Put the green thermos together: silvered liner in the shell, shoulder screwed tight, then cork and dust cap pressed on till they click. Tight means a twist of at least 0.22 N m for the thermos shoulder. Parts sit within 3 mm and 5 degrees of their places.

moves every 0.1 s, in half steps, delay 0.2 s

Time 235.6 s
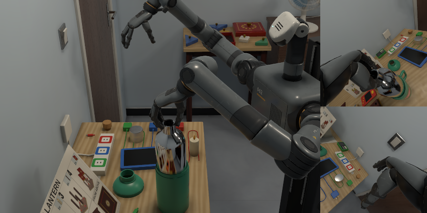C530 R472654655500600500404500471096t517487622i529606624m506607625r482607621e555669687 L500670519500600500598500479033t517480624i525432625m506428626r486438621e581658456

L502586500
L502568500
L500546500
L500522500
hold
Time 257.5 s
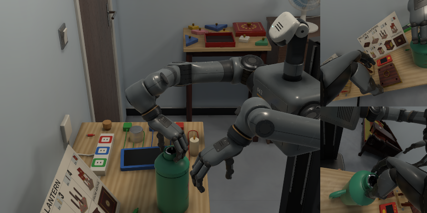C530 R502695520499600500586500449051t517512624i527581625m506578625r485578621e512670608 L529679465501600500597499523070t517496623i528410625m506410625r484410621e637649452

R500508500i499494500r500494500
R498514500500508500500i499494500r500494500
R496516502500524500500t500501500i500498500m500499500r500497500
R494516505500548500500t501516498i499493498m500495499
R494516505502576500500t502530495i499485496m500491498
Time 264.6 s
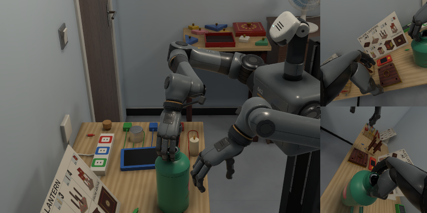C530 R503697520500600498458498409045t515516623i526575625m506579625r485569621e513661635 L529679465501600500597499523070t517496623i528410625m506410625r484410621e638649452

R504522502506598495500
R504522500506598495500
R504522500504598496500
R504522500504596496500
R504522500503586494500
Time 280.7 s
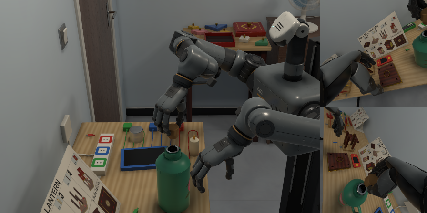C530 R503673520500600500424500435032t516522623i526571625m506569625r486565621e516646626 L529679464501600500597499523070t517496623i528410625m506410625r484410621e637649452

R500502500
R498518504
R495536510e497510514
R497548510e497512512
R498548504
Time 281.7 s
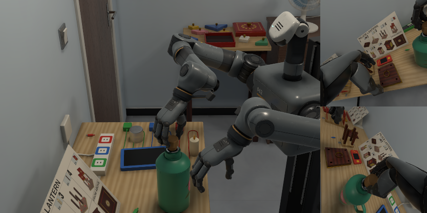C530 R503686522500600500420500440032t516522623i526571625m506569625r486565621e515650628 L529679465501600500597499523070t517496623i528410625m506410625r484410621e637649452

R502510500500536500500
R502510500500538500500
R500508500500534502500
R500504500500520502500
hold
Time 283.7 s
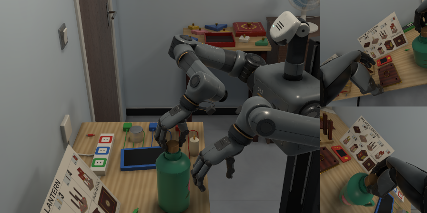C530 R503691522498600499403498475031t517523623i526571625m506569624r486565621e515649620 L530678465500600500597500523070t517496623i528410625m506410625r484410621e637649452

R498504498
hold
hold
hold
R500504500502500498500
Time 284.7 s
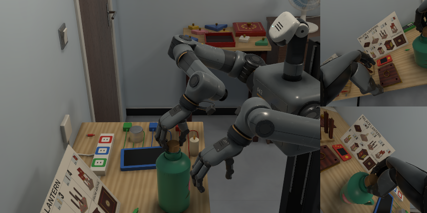C530 R504691522500600501403501474032t516522623i526571625m506570624r486565621e515649619 L529679465501600500597499523070t517496623i528410625m506410625r484410621e637649452

hold
hold
R498498498t504527492i499483495m500492497
R496498496498500500500t501509498i500494499m500497499
Rt500499500i500501500m500501500r500501500
R498496500t500499500i500501500m500501500r500502500
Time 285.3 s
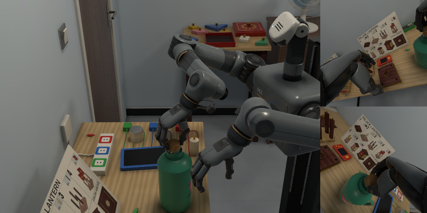C530 R504690522501600501403501474032t516522623i526571625m506570624r486565621e515648619 L529679465501600500597499523070t517496623i528410625m506410625r484410621e637649452

Rt500499500i500502500m500502500r500503500
R498500504t500499500i500502500m500502500r500503500
R492508523t501495500i501505500m500505500r499507500
R482516546t501490500i501510500m500510500r499514500
R470524575t501485499i501514500m500515500r499516500
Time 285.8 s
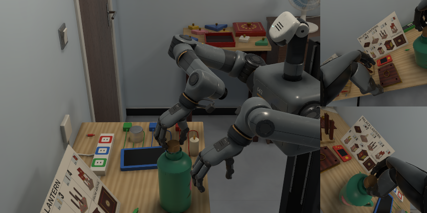C530 R503689522500600500403501474038t516518623i526574625m506572625r486568621e515648620 L529679465501600500597499523070t517496623i528410625m506410625r484410621e637649452

R462530596t501484500i502517500m500517500r498518500e510514595
R457534602t500486500i501515500m500516500r498517500e519516603
R457532602m500510500r499512500e527520600
R455534602t500497500i500503500e537518597
R451532601e544512590
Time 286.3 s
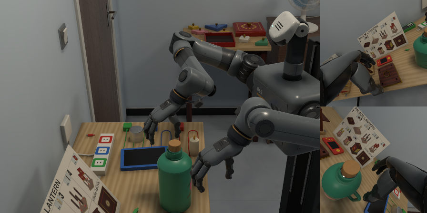C530 R495696542500600500403500474078t517499623i528594625m506593625r483591621e517652641 L529679465501600500597499523070t517496623i528410625m506410625r484410621e638649452

R449534599
R449534599
R453534601
R457532602
R465532605
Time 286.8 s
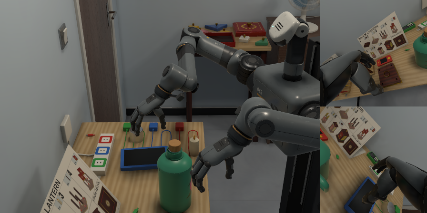C530 R481705569501600500404501474085t517496623i528598625m506598625r483597621e529657665 L529679465501600500597499523070t517496623i528410625m506410625r484410621e637649452

R471532609
R473536609
R473538607
R473542603
R470544597
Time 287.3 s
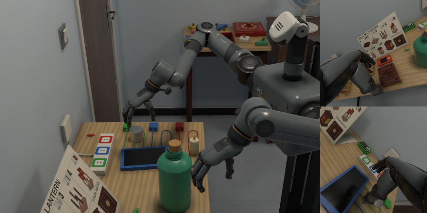C530 R471714598501600500404500474085t517496623i528598625m506598625r483597621e546657680 L529679465501600500597499523070t517496623i528410625m506410625r484410621e637649452

R475538579
R481528556
R489514529
hold
hold
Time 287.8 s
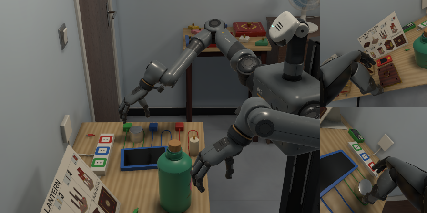C530 R464725621501600500404501474085t517496623i528598625m506598625r483597621e555656685 L529679465501600500597499523070t517496623i528410625m506410625r484410621e637649452

hold
R500530502t500504500i500499500m500498500r500498500
R500562502502500502500t500506500i500496500m500495500r500496500
R500576502t500506500r500496500
R500570500t500506500i500497500m500495500r500496500
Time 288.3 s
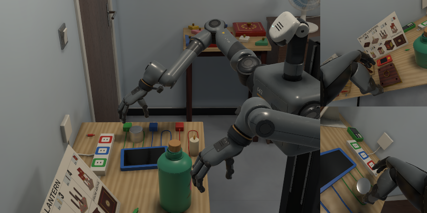C530 R464727622500600500403500474084t517497623i528597625m506597625r483597621e555656685 L529679465501600500597499523070t517496623i528410625m506410625r484410621e637649452

R500554500t500506500i500497500m500495500r500496500
R502532500t500506500i500497500m500495500r500496500e490502495
R502516500t500505500i500497500m500495500r500496500e494498497
Rt500505500i500497500m500495500r500495500
Rt500505500i500497500m500495500r500495500
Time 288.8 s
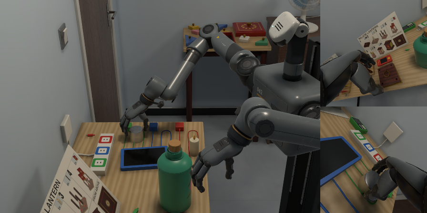C530 R464744623500600501403500474067t517506623i528592625m506589625r484590621e551661684 L529679465501600500597499523070t517496623i528410625m506410625r484410621e637649452

Rt500504500i500497500m500495500r500495500
Rt500504500i500497500m500495500r500495500
Rt500499500i500497500m500499500r500495500
Ri500496500r500495500
Rr500495500
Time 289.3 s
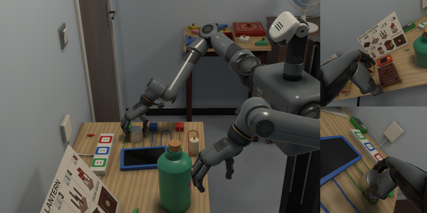C530 R464744622500600501403500474056t517512623i527587625m506582625r484583621e550661684 L529679465501600500597499523070t517496623i528410625m506410625r484410621e637649452

Ri500496500r500495500
Ri500496500r500495500
Rt501514499i500494499m500496499r500501500
Rt502529495i499488498m500492498
Rt503539490i499481497m500489498
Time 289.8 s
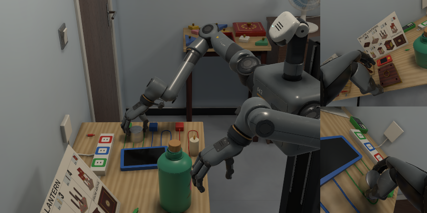C530 R464744622500600501403500474056t517510623i527583625m506582625r485575621e550661684 L529679465501600500597499523070t517496623i528410625m506410625r484410621e637649452

Ri498479497
Rt504537490i498476496m500485497r500498500
hold
hold
R501476494500498500500
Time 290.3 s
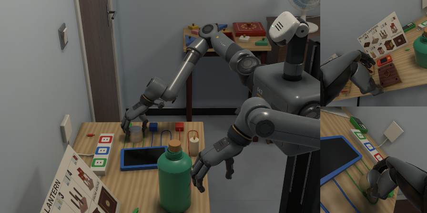C530 R464744622500600501403500474051t515515623i527583625m506582625r485576621e550661684 L529679465501600500597499523070t517496623i528410625m506410625r484410621e637649452

R505448486500496500500
R509424467500492500500
R512410449500490500500
R514410432500488500500
R515416422500486500500
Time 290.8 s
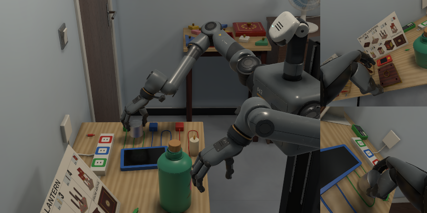C530 R465732617499600501405500470051t515515623i527583625m506582625r485575621e552658684 L529679465501600500597499523070t517496623i528410625m506410625r484410621e637649452

R517424414500486498500
R518430410500486498500
R520434406500486500500t506537490
R522436406500486500500
R524436406500486500500e452488460
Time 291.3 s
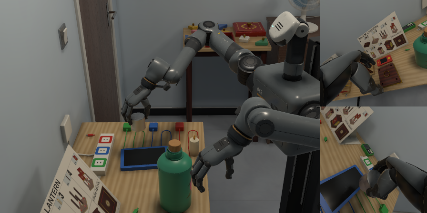C530 R470711595500600501409500458051t515515623i527583625m506582625r485575621e547656680 L529679465501600500597499523070t517496623i528410625m506410625r484410621e637649452

R526438407498484500500e456480456
R532438409498484500500e458482454
R536438410500486500500
R540436412500484500500
R544436412500484500500
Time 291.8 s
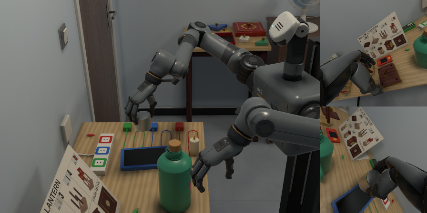C530 R478693570499600500416500446051t517515623i527583625m506582625r485575621e534653669 L529679465501600500597499523070t517496623i528410625m506410625r484410621e637649452

R547436414498484500500
R551438415498484500500
R553442415500484500500e476470434
R553446413500482500500e480468428
R552454409498482500500e481474423
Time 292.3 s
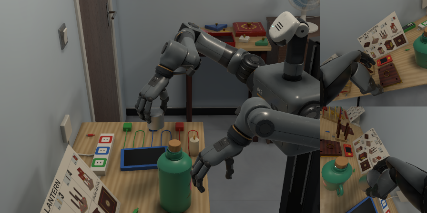C530 R491676546499600500425500434051t517515623i527583625m506582625r485575621e524648653 L529679465501600500597499523070t517496623i528410625m506410625r484410621e637649452

R548466409498484500500e485478421
R539482424500486500500
R527496443500490500500
R513502471498494500500
R503502492
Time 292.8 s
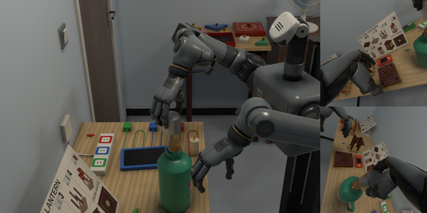C530 R503668524500600501436501423051t517515623i527583625m506582625r485575621e520641633 L529679464501600500597499523070t517496623i528410625m506410625r484410621e637649452

hold
hold
hold
hold
R499520506
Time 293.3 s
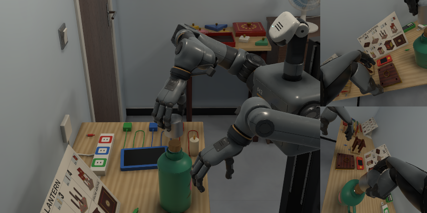C530 R504668521500600500437500422051t517515623i527583625m506582625r485575621e519641630 L529679465501600500597499523070t517496623i528410625m506410625r484410621e637649452

R497542512
R497560510
R500568504t506537489
R502558500500504498500
R502542498500510500500e496508498
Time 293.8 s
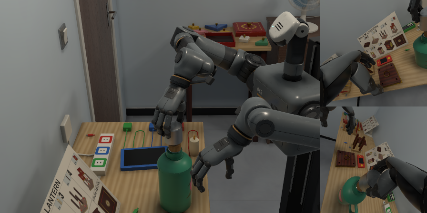C530 R504678523500600500437500422051t517515623i527583625m506582625r485575621e518644632 L529679465501600500597499523070t517496623i528410625m506410625r484410621e637649452

R502526500500522500500e501492492
R502514500500532500500e501490484
R502508502500536500500e500492478
R502510500500536500500e500492478
R502514500502538500500e502490472
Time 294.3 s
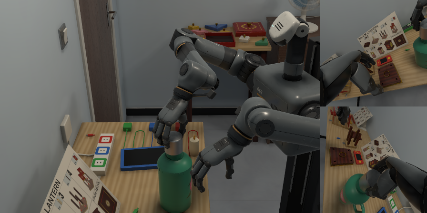C530 R504686523500600500424500436051t518515623i527583625m506582625r485575621e517646631 L529678465501600500597499523070t517496623i528410625m506410625r484410621e637649452

R502516498502538500500e501490470
R504518498502538500500
R502520500500536500500
R500516500500522500500
hold
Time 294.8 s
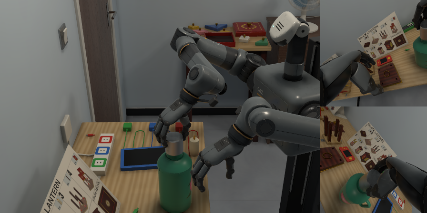C530 R505688523500600500406500465051t517515623i527583625m506582625r485575621e518643624 L529678465501600500597499523070t517496623i528410625m506410625r484410621e637649452

R500498500
hold
hold
R500504500
R500510500
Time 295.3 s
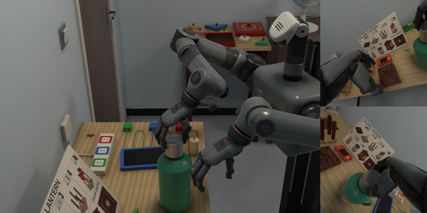C530 R505689523500600500404500471051t518515623i527583625m506582625r485575621e517643621 L529678465501600500597499523070t517496623i528410625m506410625r484410621e637649452

R500512500
R500512500
R500512500
R500514500
R500520500
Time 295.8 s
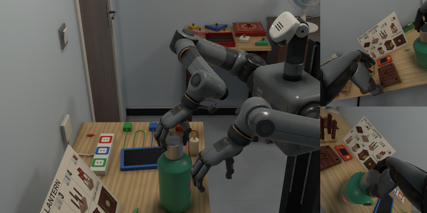C530 R505691523499600500404499471051t518515623i527583625m506581625r485575621e517644621 L529678465501600500597499523070t517496623i528410625m506410625r484410621e637649452

R500524500
R500528500
R498530498t504537490
R498536498t502537489i498477496m500486497
R498540500
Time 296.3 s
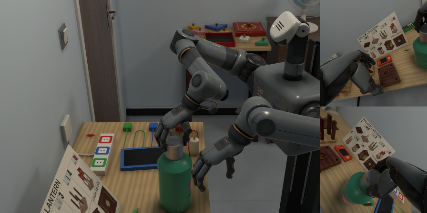C530 R505691523499600499404498471051t518515623i527583624m506581624r485575621e517644622 L530678465501600500597500523070t517496623i528410625m506410625r484410621e637649452

R498502498502500498500
hold
hold
hold
hold
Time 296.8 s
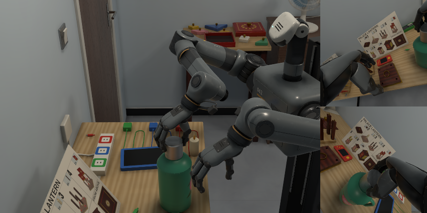C530 R504691522499600499404499472051t515515623i527583624m506582624r485575621e517644621 L529679464501600500597499523070t517496623i528410625m506410625r484410621e637649452

hold
R504500502504498496500
R508496505506498495500
R506494503
R504494502t506538489i498478497
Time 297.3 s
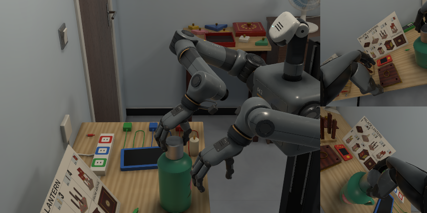C530 R505691523500600501404500471051t515515623i527583624m506582624r485575621e517644621 L529679465501600500597499523070t517496623i528410625m506410625r484410621e637649452

R502494500500500496500
R502494500
hold
hold
R502498502500500500500t502520497i499488499m500493499
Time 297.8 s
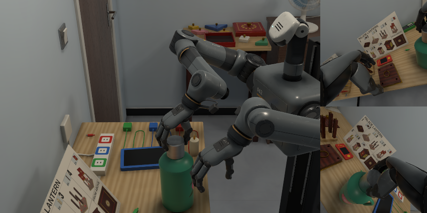C530 R506691523501600501404501471051t516515623i527583624m506582624r485575621e517644621 L529679464501600500597499523070t517496623i528410625m506410625r484410621e637649452

R502498502498500502500t499500500i500499500m500499500
Rt500499500i500501500m500501500r500501500
Rt500499500i500502500m500502500r500502500
Ri500503500m500503500r500503500
R498498500t500499500i500503500m500503500r500504500
R490490499t501491499i501508500m500508500r499511500
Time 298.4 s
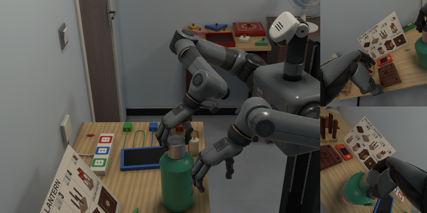C530 R506691523500600500404500471056t516511624i527584624m506583624r485576621e517644622 L529679465501600500597499523070t517496623i528410625m506410625r484410621e637649452

R482476502t501485499i501512500m500513500r499516500
R481456530t501480499i501515500m500516500r498518500
R481438562t501485499r499513500
R499430578t501495500i500503500m500504500e523476576
R517430581t500503501i500498500m500499500e529474574
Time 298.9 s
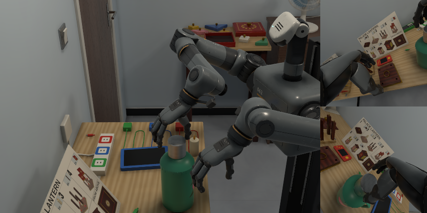C530 R503685525500600501404500471087t517495623i528599625m506597625r483594622e518643624 L529679464501600500597499523070t517496623i528410625m506410625r484410621e637649452

R535432575t500505501i500497500e532476567
R546440566i500498500e533478559
R541464555
R530488544
R514500525
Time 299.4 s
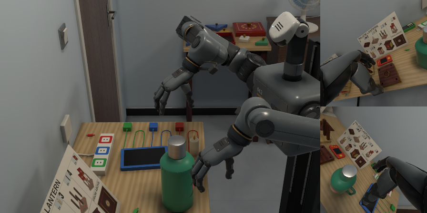C530 R508667546499600500404499471091t517493623i528600625m506600625r483600622e525637644 L529679465501600500597499523070t517496623i528410625m506410625r484410621e637649452

hold
hold
hold
hold
hold
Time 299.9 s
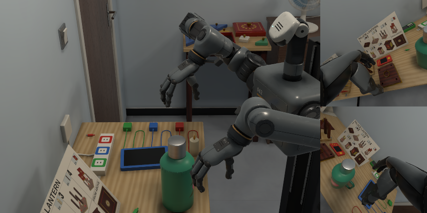C530 R512666552500600500404500471091t517493623i528600625m506600625r483600622e528636649 L529679465501600500597499523070t517496623i528410625m506410625r484410621e637649452

hold
hold
hold
hold
hold
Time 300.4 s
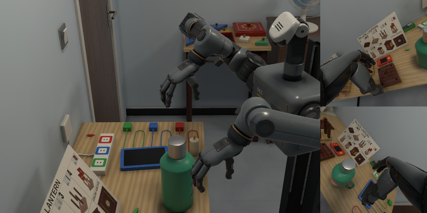C530 R512666552500600501404500471091t517493623i528600625m506600625r483600622e528636649 L529679465501600500597499523070t517496623i528410625m506410625r484410621e637649452

hold
hold
hold
hold
hold
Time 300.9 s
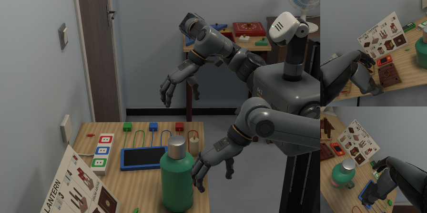C530 R512666552500600501404500471091t517493623i528600625m506600625r483600622e528636649 L529679465501600500597499523070t517496623i528410625m506410625r484410621e637649452

done
